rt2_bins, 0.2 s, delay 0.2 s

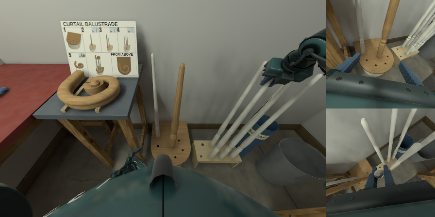R 519 -436 771, 48 -21 -85, -41 -91 0, 18. L 386 93 360, 72 -50 -48, -57 -82 -1, 110. Base. Head 0 46. Camera 110 0 1038, 70 0 -72, 0 -100 0

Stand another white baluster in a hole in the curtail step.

0 128 128 136 128 128 128 255 128 128 128 128 128 128 0 128 128 128 128 128
